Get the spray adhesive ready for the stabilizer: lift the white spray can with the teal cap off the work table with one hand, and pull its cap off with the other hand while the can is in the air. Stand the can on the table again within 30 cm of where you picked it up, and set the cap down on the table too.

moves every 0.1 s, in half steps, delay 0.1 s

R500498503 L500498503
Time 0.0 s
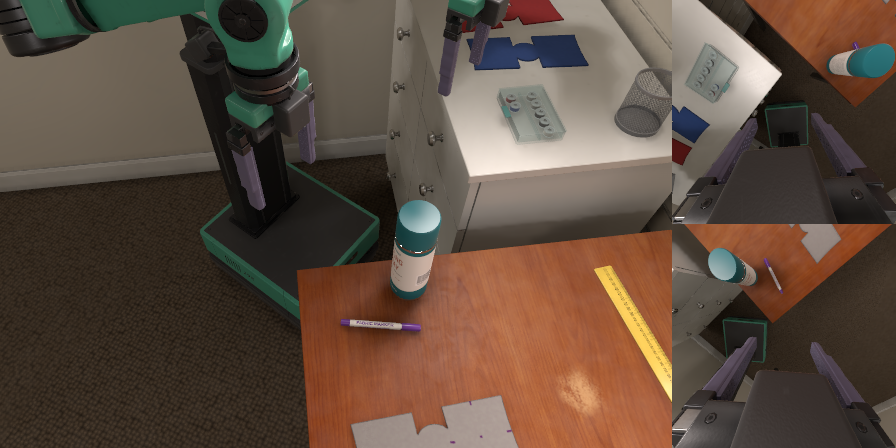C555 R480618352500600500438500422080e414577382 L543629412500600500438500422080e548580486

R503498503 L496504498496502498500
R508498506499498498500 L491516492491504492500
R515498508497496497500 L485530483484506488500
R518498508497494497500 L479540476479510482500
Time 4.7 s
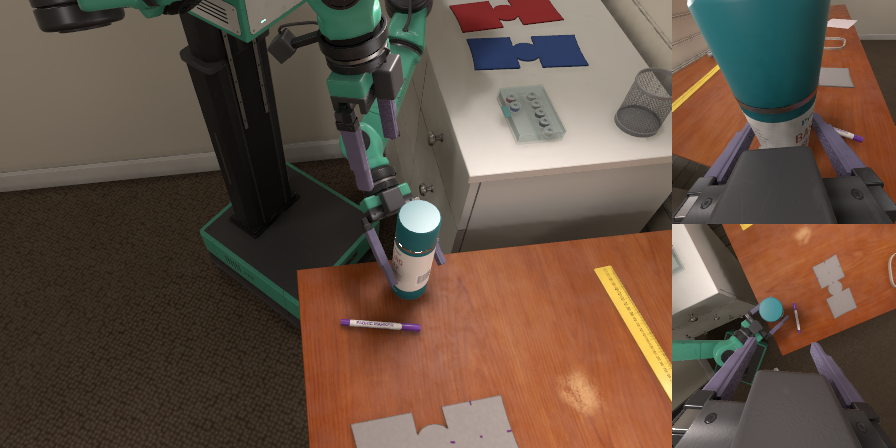C555 R509617359518598494462501407080e427570381 L528685358538546420410500457080e527627469

L500498503500500500460
hold
hold
L500498503500500500460
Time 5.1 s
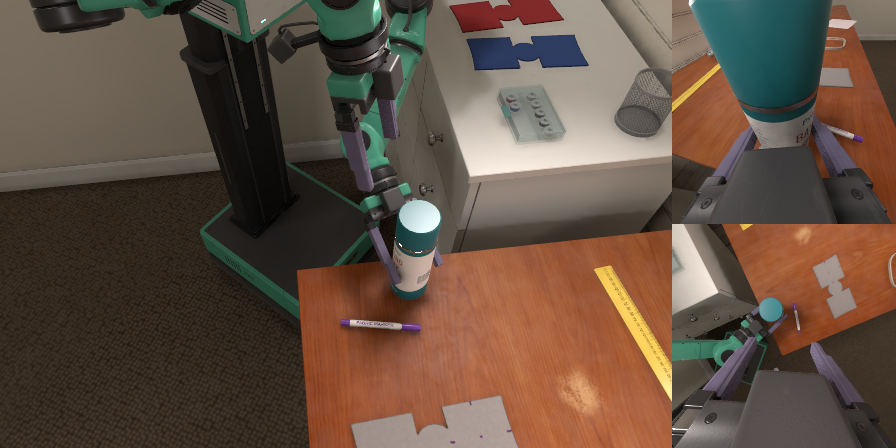C555 R509617359518598494462501407080e427570381 L528686358538546420410500457065e527627469

L500498503500500500490
L500498503500500500490
L500498503500500500490
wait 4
R512504508499498498500 L500478503500504500500
R526510512497494497500 L498456501500506500500
R539514517498492494500 L500434500500508500500
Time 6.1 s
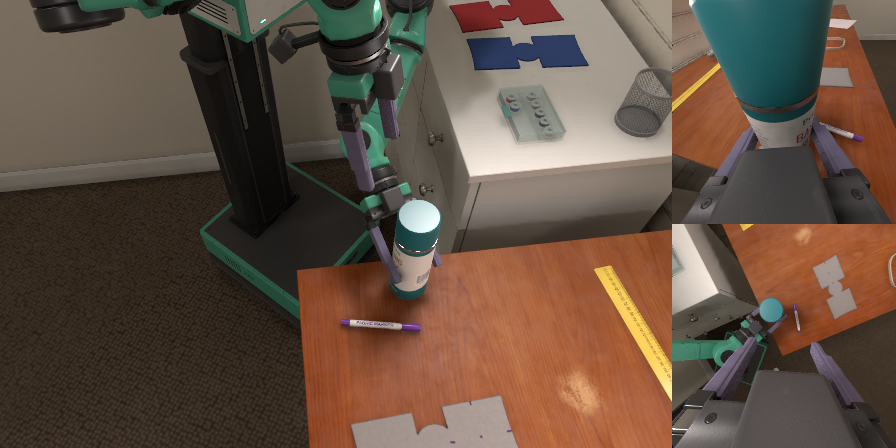C555 R511618360519598494463501407080e428569381 L528683358537546419409500459066e530625470

R543514518496492493500 L497424500499510498500e535456507
R536512516496492493500 L493436495497510500500e524462500
R525508513498494494500 L492456491498508501500
R512504508 L495476494500504500500
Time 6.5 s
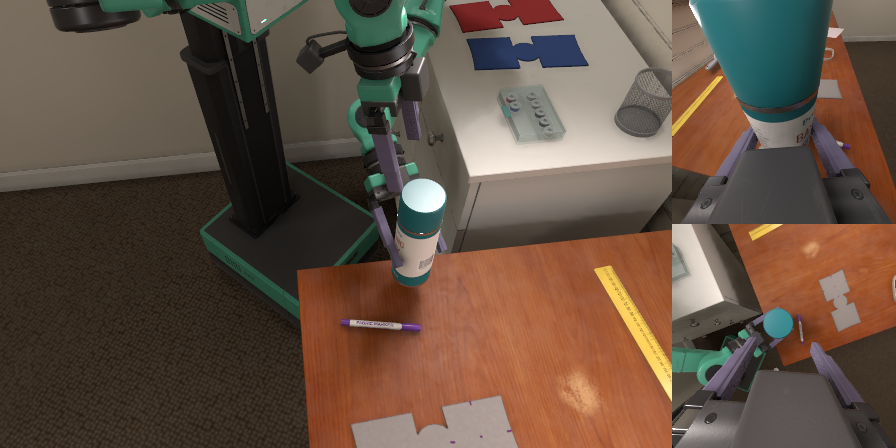C555 R519622363523597493469500405080e432570381 L527671357531546417406500465066e535617470

hold
hold
hold
hold
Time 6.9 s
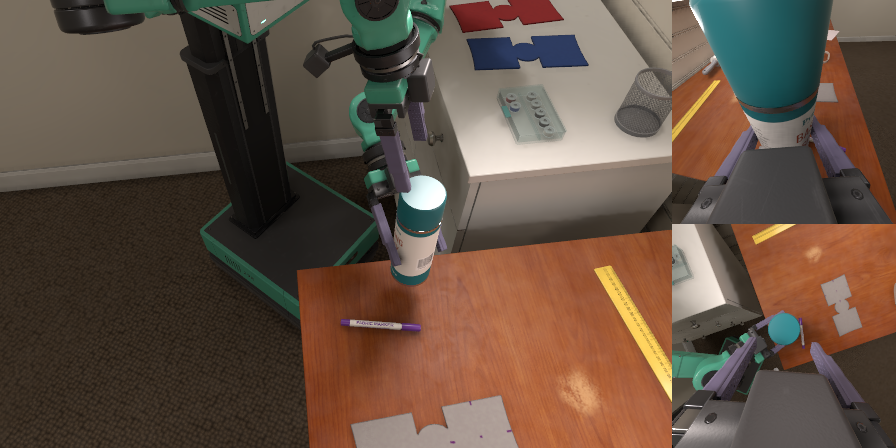C555 R520622363524597493470501405080e432570381 L527669356530546417406500466066e535617470

hold
R504516502
R510538499
R514558498
R517568498e519514494
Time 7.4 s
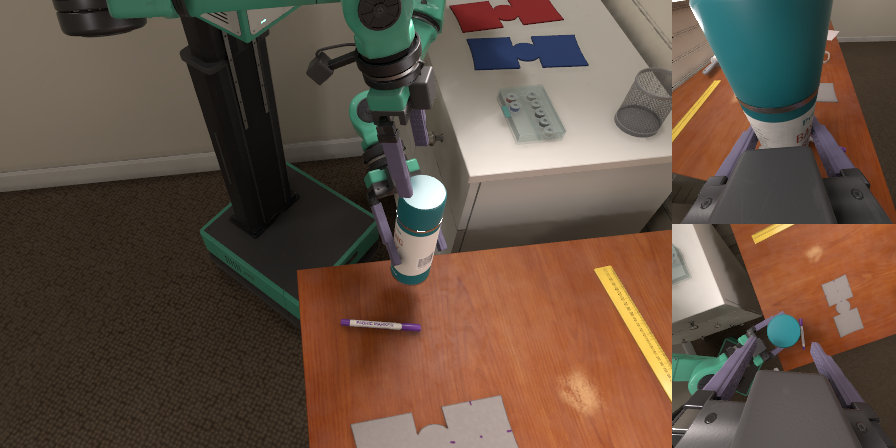C555 R521626362524597493470501405080e433571380 L527669356530546417406500466066e535617470

R517570498e520512496
R514562498
R508546501
R507530502
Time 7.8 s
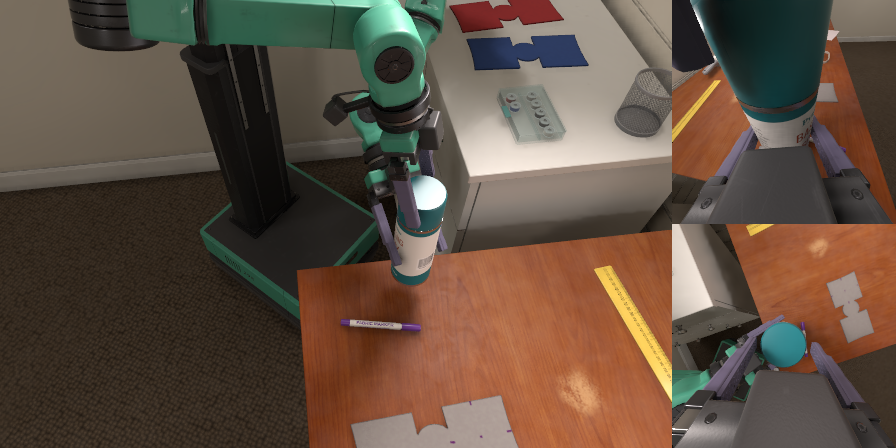C555 R525641361524597493470501405080e438574379 L527669356530546417406500466066e535617470

R503514503
hold
hold
R498496504497500500460
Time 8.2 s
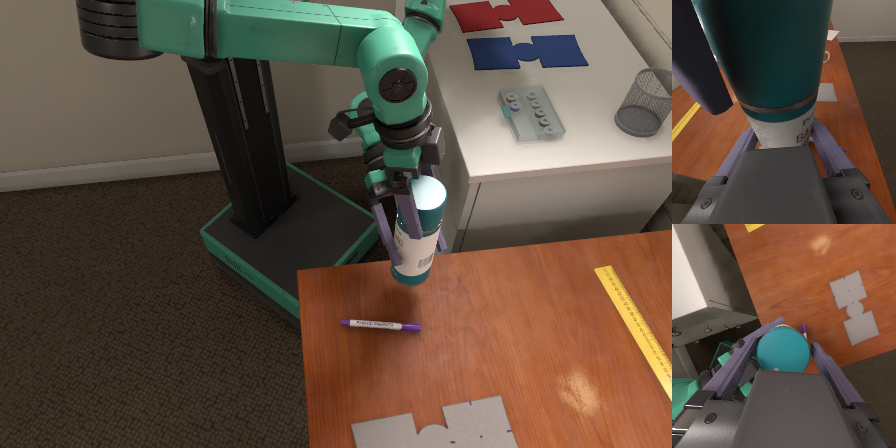C555 R526645361524597493470501405080e439575378 L527669356530546417406500466066e535617470

R500496503497500500460
R500498503500500500460
R498498504500500500490
R498498504500500500490
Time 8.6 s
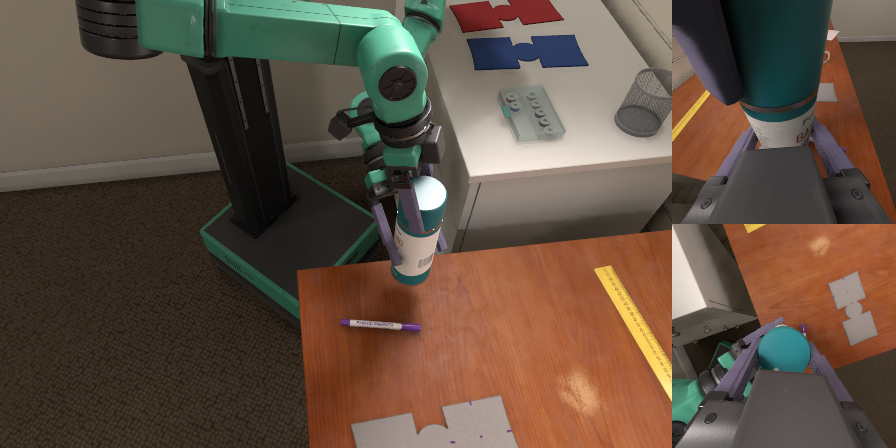C555 R526645361524597493470500405065e439575378 L527669356530546417406500466066e535617470

R498498504500500500490
hold
hold
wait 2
R498488504
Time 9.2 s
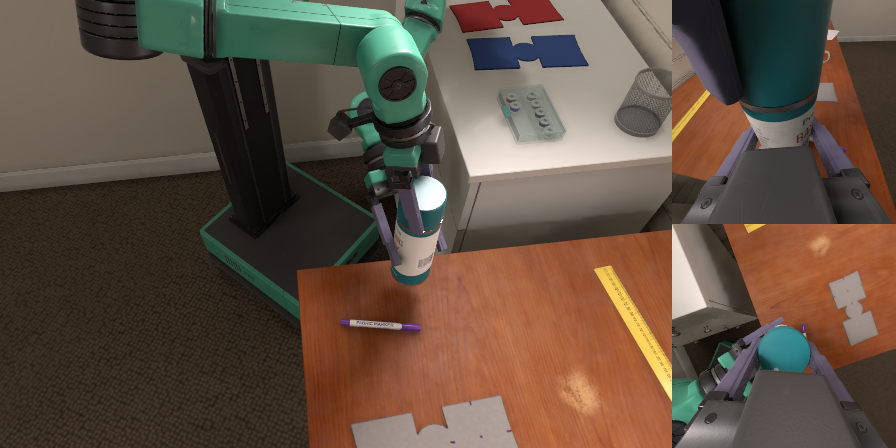C555 R526645361524597492470500405064e439575378 L527669356530546417406500466066e535617470

R498478504
R500462503
R500446503
R498448504
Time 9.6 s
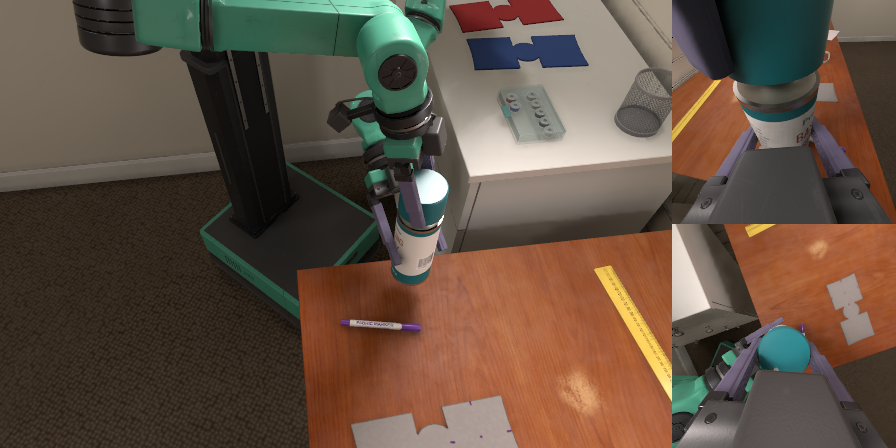C555 R526640361524597492470500405064e438575379 L527669356530546417406500466066e535617470

R498452504
R500464506e507484508
R498476504
R498486504
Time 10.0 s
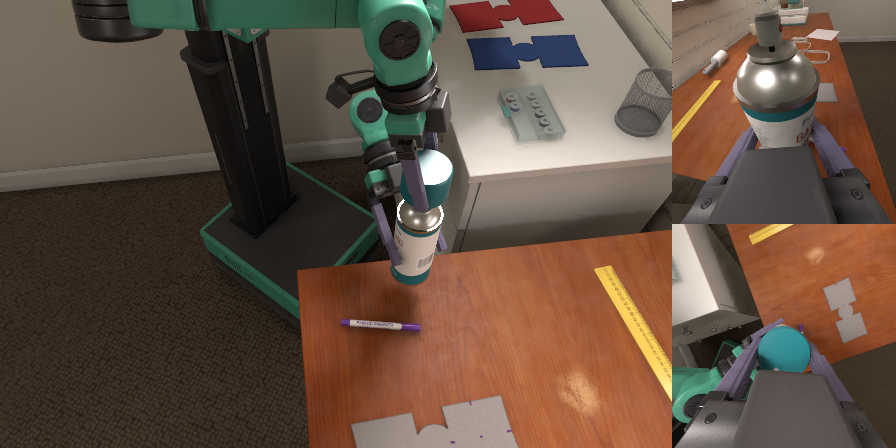C555 R526631361524597493470500405064e438571380 L527669356530546417406500466066e535617470

hold
R500498503
hold
R497500500 L500498506
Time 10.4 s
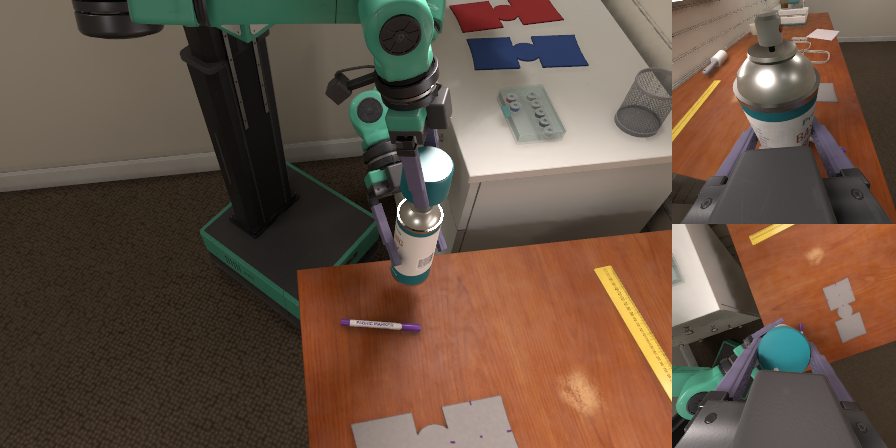C555 R526631361524597493470500405064e438571380 L527669356530546417406500466066e535617470

R490510485500502500500 L502506509499496498500
R479524467500506500500 L505518514499494498500
R468542446499512498500 L502532511500492500500
R462558432499514498500 L502542509500490500500
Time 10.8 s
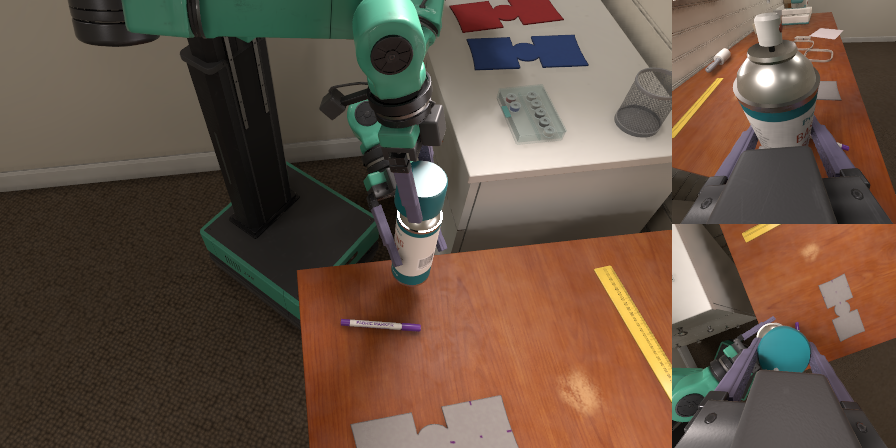C555 R522636354524597492465500406064e436574379 L528674357534546418408500462066e534620470

R461568428500516500500 L500536506500490500500
R463576431498516501500 L500524506
R466582440497516500500e497546487
R471586449497516500500e499554487 L501498504500498500500
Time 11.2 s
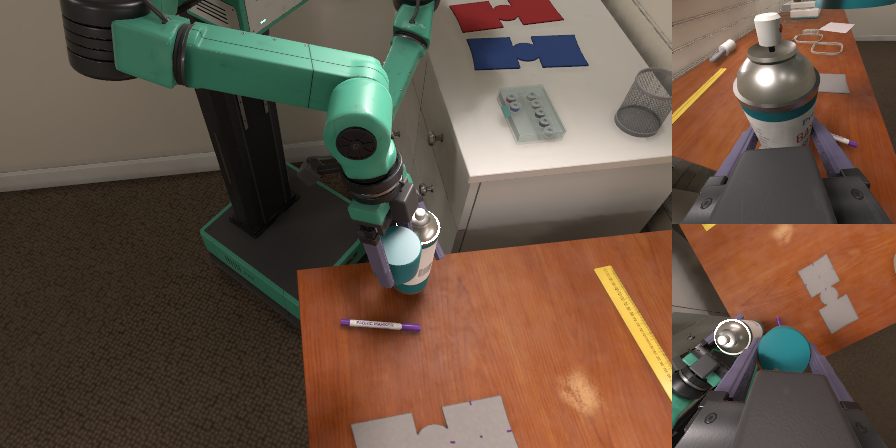C555 R515650340522597490456501410064e434580377 L528680358538546419409500458066e530624470

R473592454497516500500e508548491
R477596459499516498500e519538494
R482600468499516498500
R487602477497514500500e524552497
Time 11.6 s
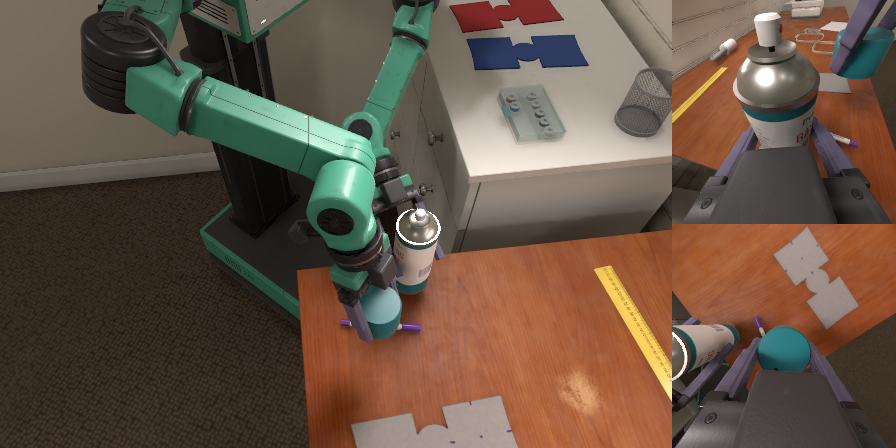C555 R509674329521597487445501417064e436592375 L528680358538546420410500457066e530624469

R491600487497514500500e526552499
R493592492499514498500
R497570497499510498500 L498496504
R500546503499508498500 Le496494495
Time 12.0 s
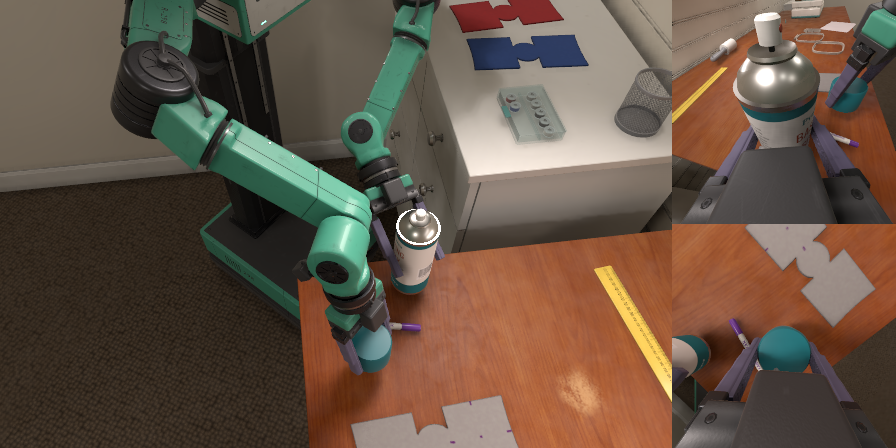C555 R508694326519597485437500422064e442601375 L528680358538546420410500457066e530624469

R501520504
R500504506
hold
hold
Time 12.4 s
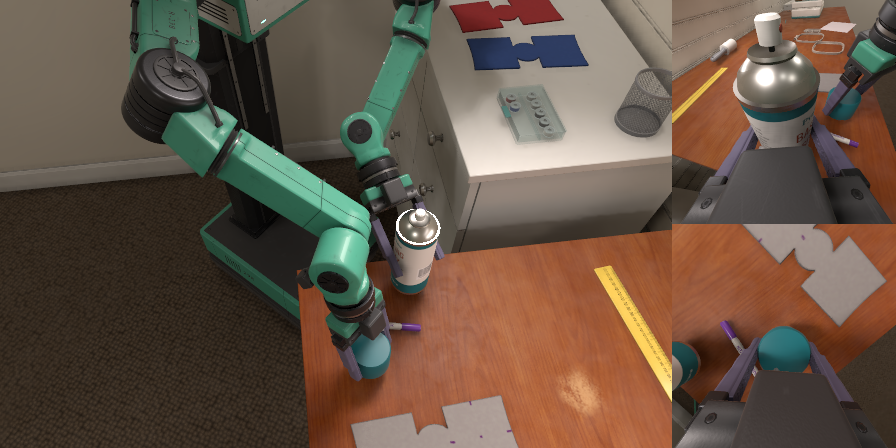C555 R508697326519597484436500423064e443603375 L528680358538546420410500457066e530624469

hold
hold
hold
R498494504
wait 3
R500510503 L500510503
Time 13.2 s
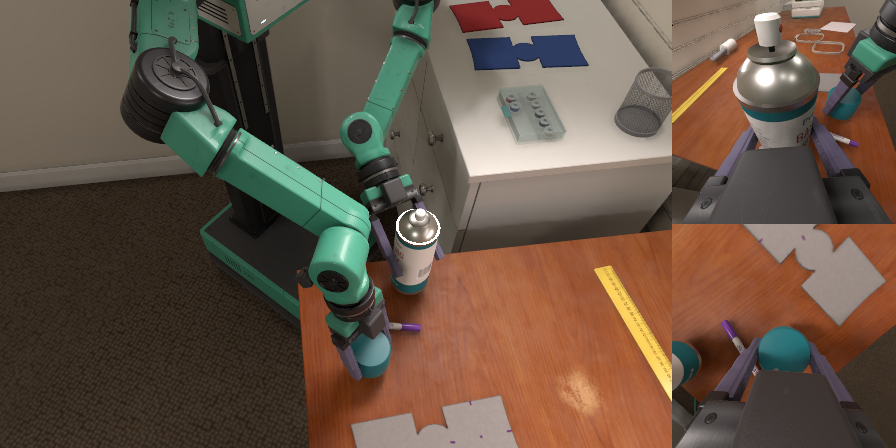C555 R508696326519597484436500423064e443602375 L528680358538546420410500457066e530624469

R500524503 L500522503
R500526503 L498524504
R498518504 L498518504
R500508506 L498508504
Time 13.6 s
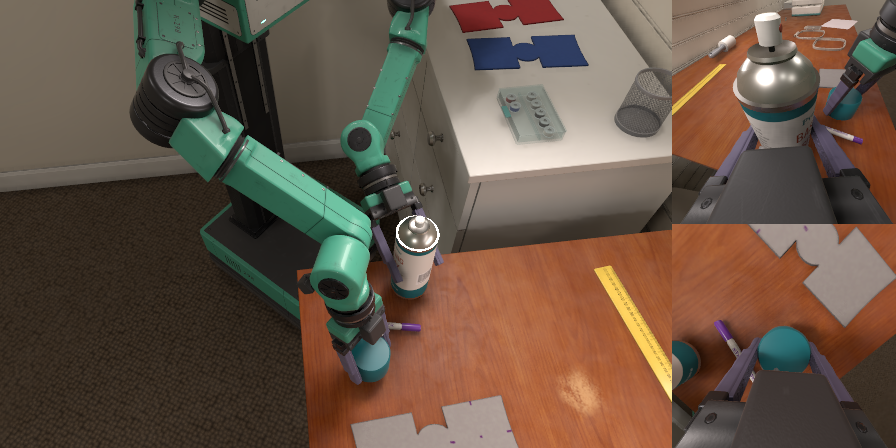C555 R508702326519597484436500423064e445606376 L528685357538546420410500457066e527627469

hold
hold
hold
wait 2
R500498503500500500515 L500498503500500500515
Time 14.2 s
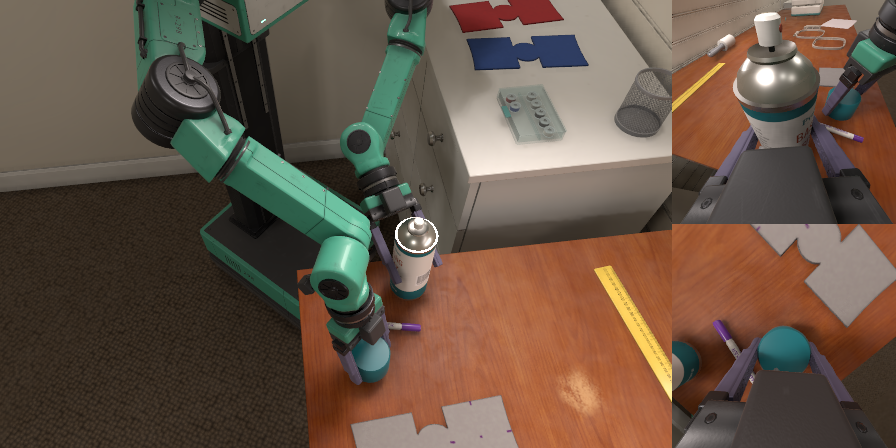C555 R508702326519597484436500423064e445606376 L528685358538546420410500457066e527627469

hold
hold
hold
R497486503 L495494512
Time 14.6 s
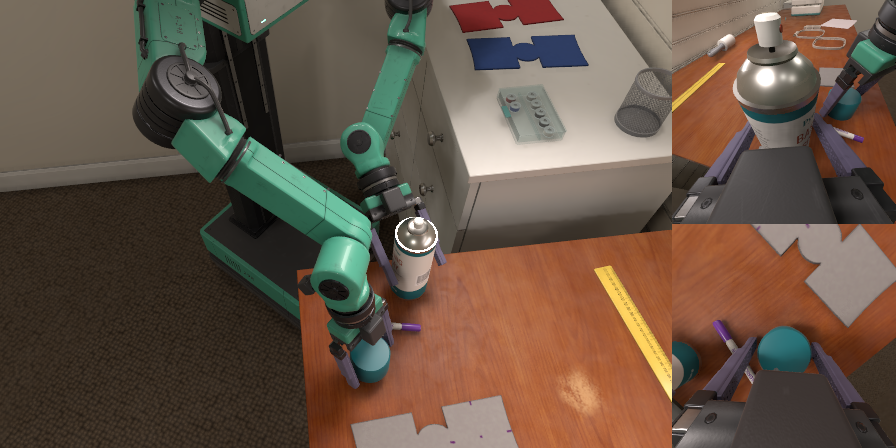C555 R508702326519597484436500423079e446606376 L528686358538546420410500457080e527627469

R494466505 L488486526
R492442509 L479474545e537486521
R491418511 L469462565e548478527
R489408512 L467456574e547480533
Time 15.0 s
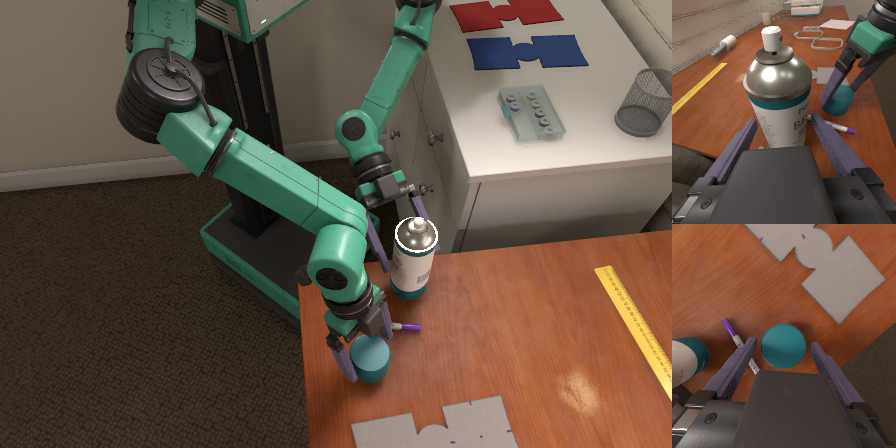C555 R507691327519597484436500423079e439600374 L524681366538546420410500457080e535624473

R489412512 L467458572e538484531
R492428509 L472466559e525490523
R495448507 L480478541e516492515
R497468505 L489486523
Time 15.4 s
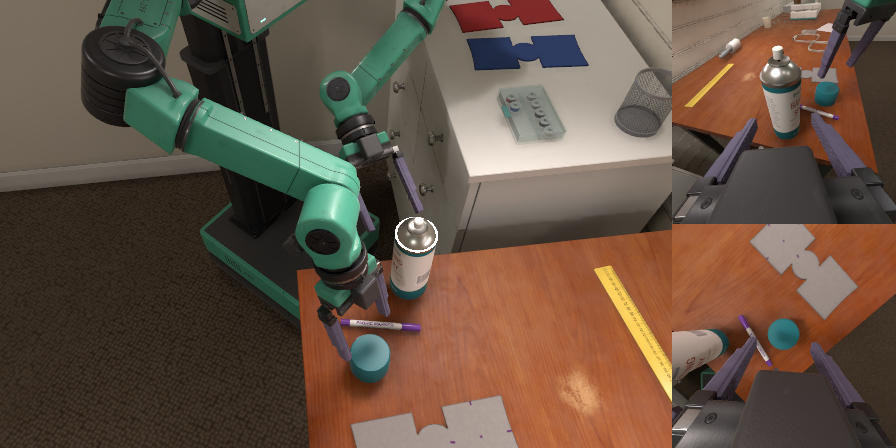C555 R505676329520597484436500423079e432594374 L518674379538546420410500457080e541622479

L495494512
R498496501
hold
hold
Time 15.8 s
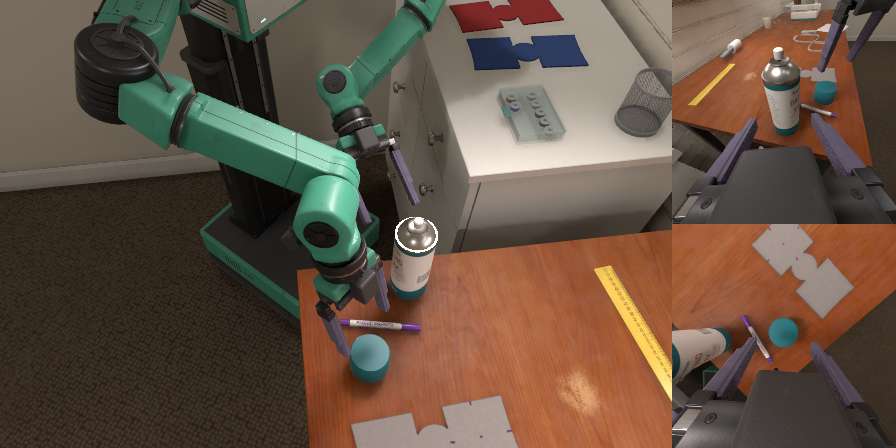C555 R505675328519597484436500423079e432593374 L518673380538546420410500457080e541621479

hold
hold
hold
hold
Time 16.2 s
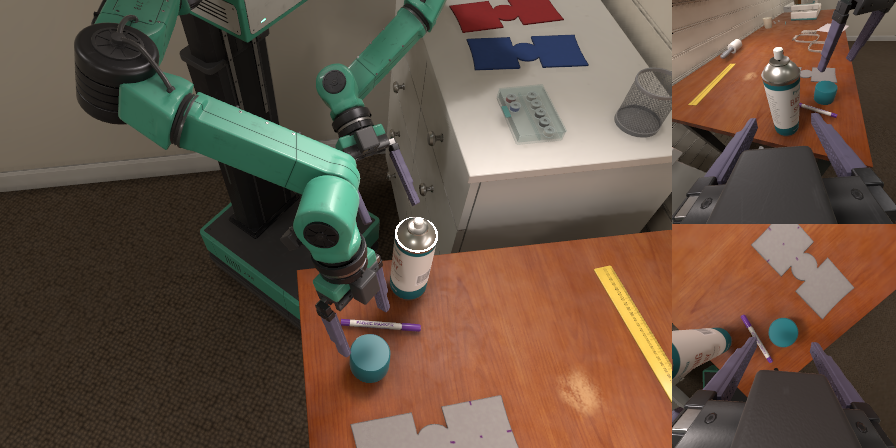C555 R505675329519597484436500423079e432593374 L518673380538546420410500457080e541621479

hold
hold
hold
hold
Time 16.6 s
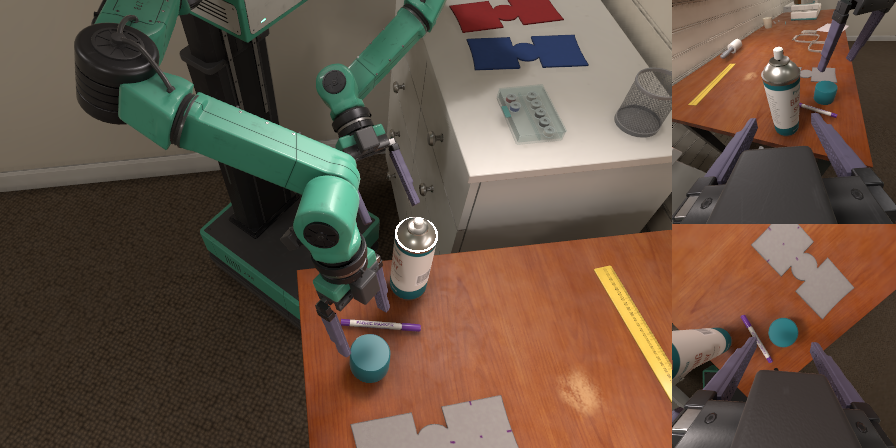C555 R505675329519597484436500423079e432593374 L518673380538546420410500457080e541621479

done
